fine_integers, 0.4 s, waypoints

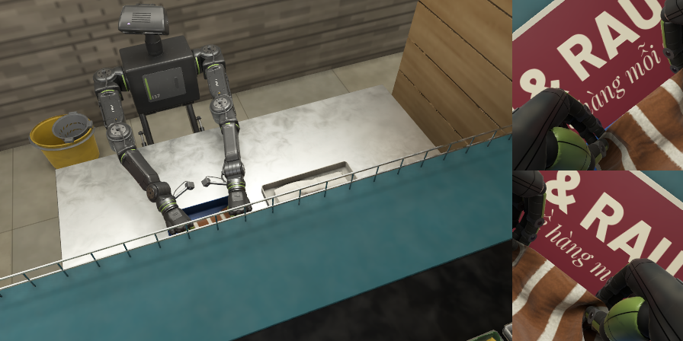R 840 -73 917, 64 17 -75, 73 18 66, 0, tips 20 48 121, 16 61 126, 4 52 124, -13 49 121, -28 52 109. L 847 69 921, 65 -14 -75, -73 16 -67, 0, tips 16 -46 121, 19 -60 125, 3 -58 125, -13 -53 122, -27 -55 110. Base. Camera 1592 -105 2164, -61 20 -77, 34 94 -2
83986,-7250,91693,15905,20450,7772,0,1967,4763,12146,1637,6133,12646,362,5175,12381,-1273,4941,12115,-2796,5171,10928,84686,6922,92055,-16212,20063,-7659,0,1621,-4556,12103,1882,-6014,12540,317,-5787,12459,-1261,-5256,12195,-2736,-5457,10963,0,0,0

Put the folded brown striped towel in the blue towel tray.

84167,-7329,91858,15998,20376,7732,977,1505,3240,12450,1982,5926,12543,379,6122,12561,-1273,6058,12213,-2792,6090,10927,84752,7099,92324,-16212,20050,-7668,1474,1513,-2992,12438,2056,-6373,12563,353,-6316,12504,-1261,-6420,12188,-2736,-6424,10961,0,1,3
